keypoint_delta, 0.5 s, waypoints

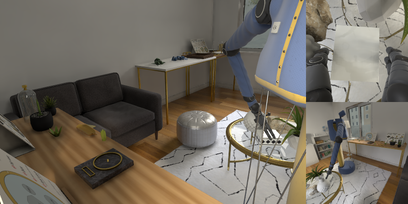R 907 867 1556, 49 87 -5, -12 1 -99, 152, tips 0 -91 177, 15 91 177, -15 94 176. Base. Camera 1306, -2 33 94, 100 5 0

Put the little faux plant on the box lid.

R472451487501499499500499499t500498499i500500500m500498501 B500500500
